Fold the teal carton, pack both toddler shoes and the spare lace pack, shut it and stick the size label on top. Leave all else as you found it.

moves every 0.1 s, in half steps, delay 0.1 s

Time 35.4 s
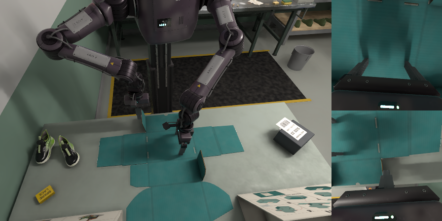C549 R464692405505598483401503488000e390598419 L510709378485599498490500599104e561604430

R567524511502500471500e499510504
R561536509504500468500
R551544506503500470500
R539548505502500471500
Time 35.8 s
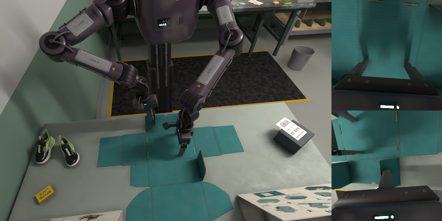C549 R478698407526596486404525489000e391601419 L510709378485599498490500599104e560604430

R523544503500500480500
R512536501501500488500
R507522500
R501504506500500500500
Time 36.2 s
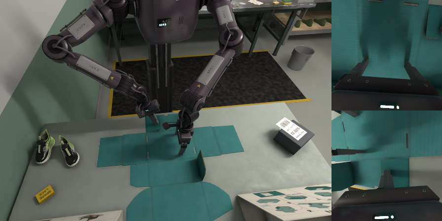C549 R483707407538591487408537489000e390605422 L510709378485599498490500599104e560604430

R493480530498498509500
R485460556498498519500
R481458558496494522500
R478470551494486521500
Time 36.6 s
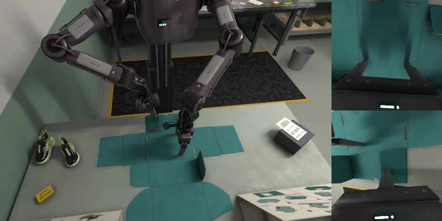C549 R480701415530594486405529487000e389605422 L510709378485599498490500599104e560604430

R477484540491480518500e511496488
R476494535491478518500e511500488
R476498535491476518500e512506491
R475500533491478518500
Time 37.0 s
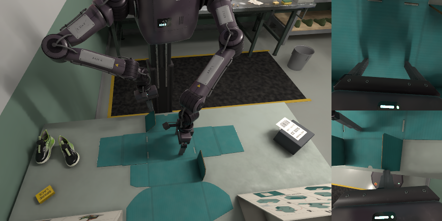C549 R475698424519597483405514472000e390604421 L510709378485599498490500599104e560604430

R467504520493490520500
R461508505497504518500
R464508495497512513500
R472506494500512510500
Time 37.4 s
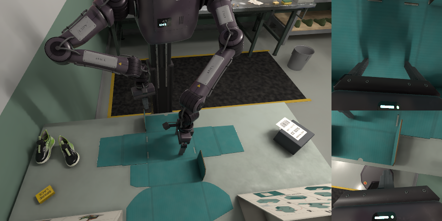C549 R467699427507598480406500467000e392606419 L510709378485599498490500599104e560604430

R485502496500508507500
hold
hold
hold
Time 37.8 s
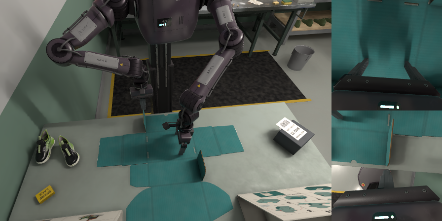C549 R464699426502598479404496472000e394607418 L510709378485599498490500599104e560604430

R500500500
R500498497
R503486482500496500500
R507472468499490502500
R509458459496484502500
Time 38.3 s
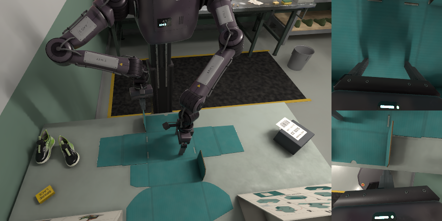C549 R464698425502598479405496470000e393606418 L510709378485599498490500599104e560604430

R508448453493482502500
R507450445492484504500
R509458436492488504500 L500518507
R511468430493494502500e505478486
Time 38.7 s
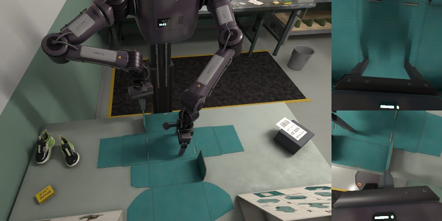C549 R465688416503597476409493459000e393601416 L510709378485599498489500599104e560604430

R510476427493500500500e506476489
R509484432494502498500e504486495
R509490432494506498500e504496495
R510498434492512497500e506498492
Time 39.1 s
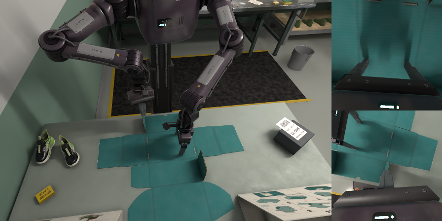C549 R468682400504596472410491457000e394597414 L510709378485599498489500599104e561604430

R510502437492516494500
R508508446495516494500
R508506456496518492500
R510486470499524492500
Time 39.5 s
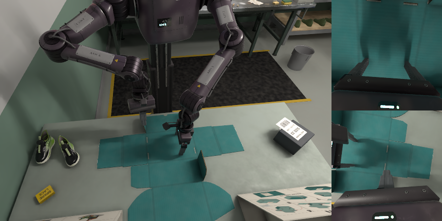C549 R469683386504594467406493468000e395597413 L510709378485599498489500599104e560604430

R511466483502526491500
R501470476502522491500
R485484461500516493500
R465500443
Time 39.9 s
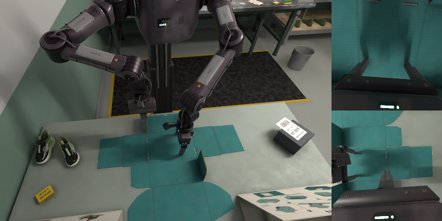C549 R471678380504594466401499485000e396596412 L510709378485599498489500599104e560604430

R455512430500502500500
R452518428
R453520429
R457528434e500498500
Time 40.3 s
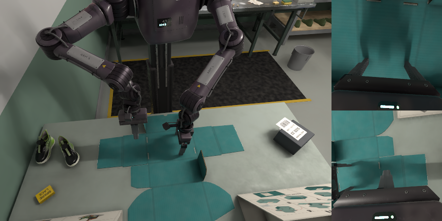C549 R462680365504594467401501489000e392595415 L510709378485599498489500599104e560604430

R463538439
R474552445
R481566453
R487570457
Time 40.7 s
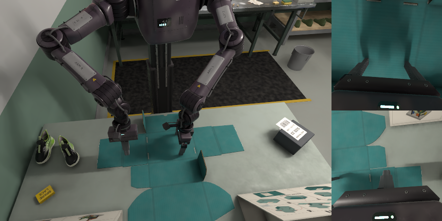C549 R453689351504594467401501489000e393596415 L510709378485599498489500599104e561604430

R488566463
R492550474
R497530485
R499514494
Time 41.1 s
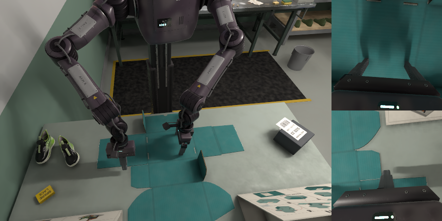C549 R450703342504594467401500489000e399602412 L510709378485599498489500599104e561604430

hold
hold
hold
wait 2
R501500498
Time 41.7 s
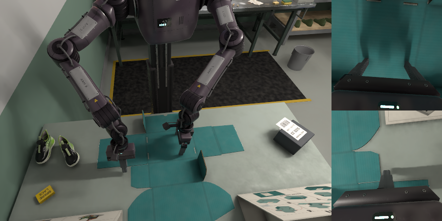C549 R450705341504594466401500489000e400603411 L510709378485599498489500599104e561604430

hold
R503500500
hold
hold
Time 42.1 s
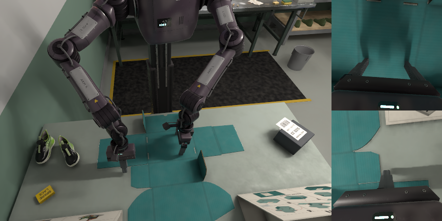C549 R450705341504594466401500489000e400603411 L510709378485599498489500599104e561604430

hold
R501504498
R502510497500498500500
R504514498
R505516496499496502500
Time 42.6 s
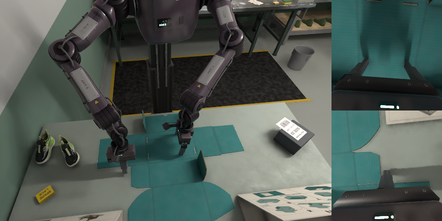C549 R450707340504594467401500488000e401604411 L510709378485599498489500599104e561604430

R502516497
R503516500500500500500
R509508502e510500493
R518506503
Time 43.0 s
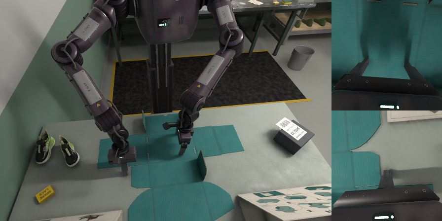C549 R451709340504594466401500487000e403606410 L510709378485599498489500599104e560604430

R522506504
R526504505
R523500503
R514496501
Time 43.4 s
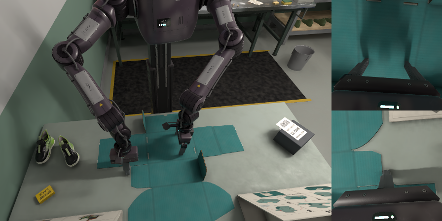C549 R453709340503594466401499487000e404605409 L510709378486599498489500599104e560604430

R507488500
R509478502
R513468503
R519462502
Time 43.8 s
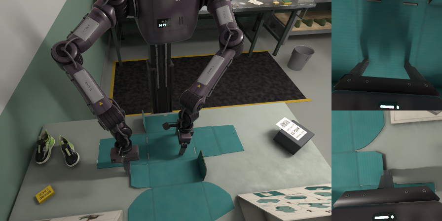C549 R454707340504594466401499487000e404605409 L510709378485599498489500599104e561604430

R525458504
R532456504
R544456506
R554460506
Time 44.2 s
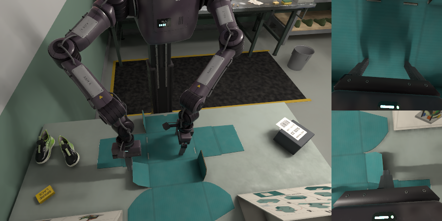C549 R457698341503594466401499487000e403602409 L510709378485599498489500599104e561604430

R567468508501498496500e527492481
R576480510500498493500
R576494510501500486500
R573506510503500477500
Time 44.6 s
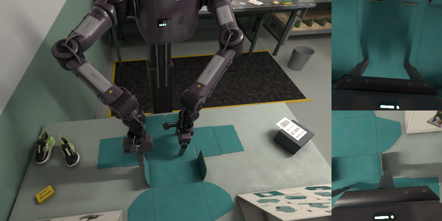C549 R472691342507594466401503487000e408600405 L510709378485599498489500599104e561604430

R566524510503500470500
R561536509504500468500
R550544508505500471500
R539548505502500474500
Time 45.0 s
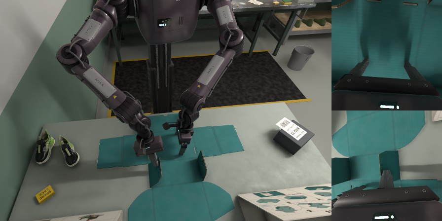C549 R486698344527591470404525487000e409606406 L510709378485599498489500599104e561604430

R525544504500500480500e509524504
R513536503501500488500
R506520502502500494500
R502500501501500498510
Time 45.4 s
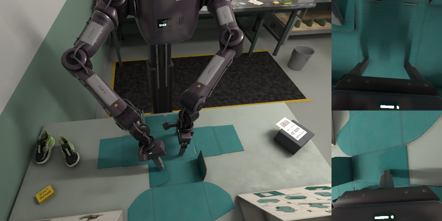C549 R490706345539587471408537488000e411611408 L510709378485599498489500599104e561604430

R498460493500500503508
R494420485498500506520
R485412476496500512500
R479428469497500518531
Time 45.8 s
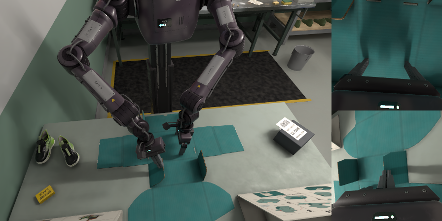C549 R489695343537588470407535488008e409608407 L510709378485599498489500599104e561604430

R468450460498500526500e528464473
R461470455496500532525
R460486454495500534500
R463500459496500532493
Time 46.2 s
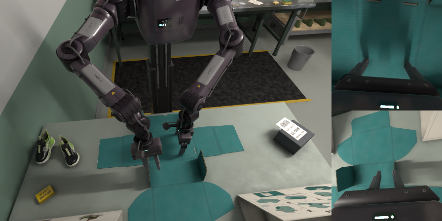C549 R481686333518593467402515487032e413600403 L510709378485599498489500599104e561604430

R475524471497500523500
R488550483499500512490
R496572492501500506500
R502578494503500502500
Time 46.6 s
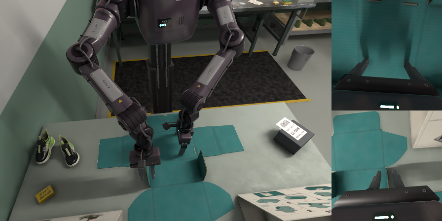C549 R476693327505594466401500486029e422601400 L510709378485599498489500599104e561604430

R504564498
R504544501e531518499
R502522501
R502506501
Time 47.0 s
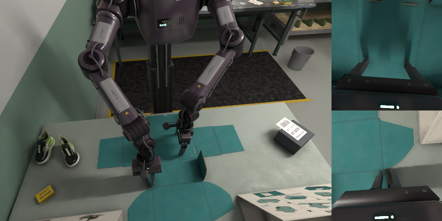C549 R477706326504594467401500486022e429607400 L510709378485599498489500599104e561604430

hold
hold
R502498501501500498497
hold
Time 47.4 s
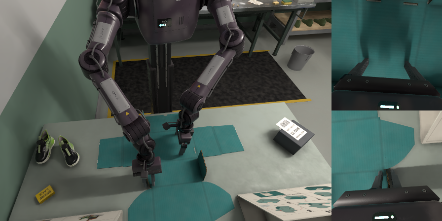C549 R477707326504594467401500486022e430608400 L510709378485599498489500599104e561604430

hold
hold
R500500500500500503497
hold
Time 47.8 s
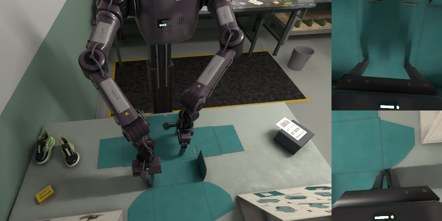C549 R477707326505595468401500486016e430608400 L510709378485599498489500599104e561604430

R502498501500500500497
hold
R500498503500500500497
hold
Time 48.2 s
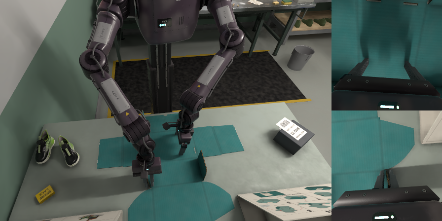C549 R477706326504595468401500486010e430608400 L510709378485599498489500599104e561604430

R502500501500500500497
hold
R500500503500500500497
hold
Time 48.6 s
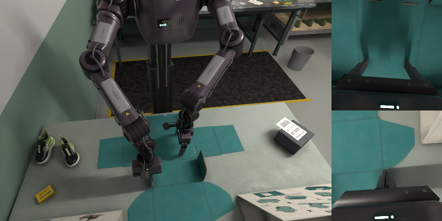C549 R478707326504595468401500486003e430608400 L510709378485599498489500599104e561604430

R499498502
R498486506
R497474513497502500500
R497458523496502499507
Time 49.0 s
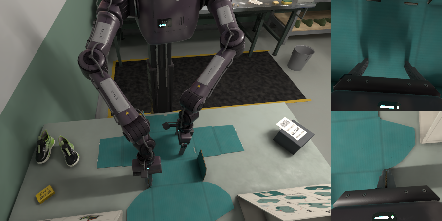C549 R477705327504594467401500487003e429607400 L509709378485599498490500599104e561604430

R499452532498500499500
R499452537501498498500
R501456541501498498500
R502460547500498500500
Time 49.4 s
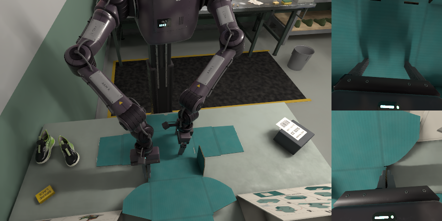C549 R476697333505592462401500488003e418604402 L509709378485599499491500600104e561604430

R502464547498498499500e468482509
R501472551497498500500e470484510
R499480554497496500500
R499490557498496499500
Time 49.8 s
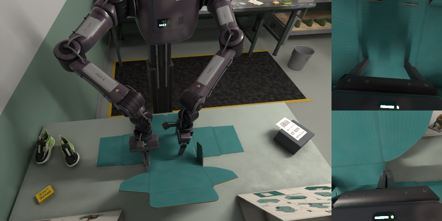C549 R474690342505591458401500489003e410601404 L509709378485599499491500600104e561604430

R498496559498498499500
R499506560498498499500
R498512559497498500500
R498518556500498500500
